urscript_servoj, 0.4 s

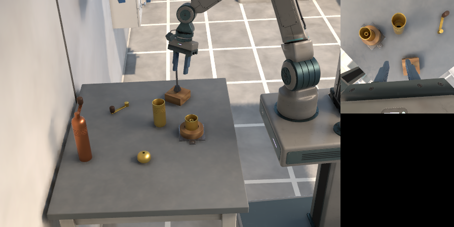R joints 76 28 57 111 -11 49 -66, 479 -189 192, 17 20 -97, 76 -65 0, 40. Torso joints 548. Base. Camera 596 1477 1175, -3 -81 -58, -100 8 -5
servoj([1.3329, 0.4819, 0.9920, 1.9437, -0.1996, 0.8521, -1.1540])
rq_move(162)
set_torso([0.548])
set_base([0.000, 0.000, 0.0000])

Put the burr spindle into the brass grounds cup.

servoj([1.1649, 0.5199, 0.8221, 1.7108, -0.4141, 1.0902, -1.1032])
